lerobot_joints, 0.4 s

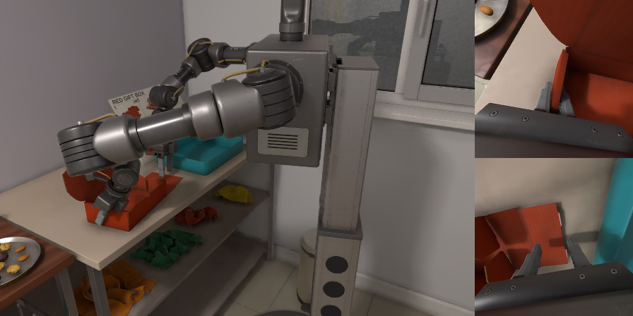R joints 90 28 -123 94 -51 0 -19, 524 -215 31, 1 12 -99, -10 -99 -12, 50. L joints 77 21 -108 95 -55 -44 -30, 588 134 27, 53 -2 -85, -10 -99 -4, 13. Torso joints 822. Base. Camera -32 982 649, 20 -89 -40, -98 -22 -1
{"right_j1.pos": 90.1, "right_j2.pos": 28.0, "right_j3.pos": -122.9, "right_j4.pos": 93.9, "right_j5.pos": -50.6, "right_j6.pos": 0.2, "right_j7.pos": -19.0, "right_grip.pos": 45, "left_j1.pos": 76.7, "left_j2.pos": 21.0, "left_j3.pos": -107.6, "left_j4.pos": 95.3, "left_j5.pos": -54.6, "left_j6.pos": -44.1, "left_j7.pos": -30.0, "left_grip.pos": 12, "t1.pos": 822.2, "forward.pos": 0.0, "left.pos": 0.0, "turn_left.pos": 0.0}

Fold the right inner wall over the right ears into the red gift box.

{"right_j1.pos": 90.2, "right_j2.pos": 27.7, "right_j3.pos": -122.8, "right_j4.pos": 93.7, "right_j5.pos": -50.8, "right_j6.pos": 0.5, "right_j7.pos": -18.9, "right_grip.pos": 45, "left_j1.pos": 74.5, "left_j2.pos": 20.3, "left_j3.pos": -110.7, "left_j4.pos": 95.2, "left_j5.pos": -50.0, "left_j6.pos": -51.5, "left_j7.pos": -32.6, "left_grip.pos": 12, "t1.pos": 820.6, "forward.pos": 0.0, "left.pos": 0.0, "turn_left.pos": 0.0}
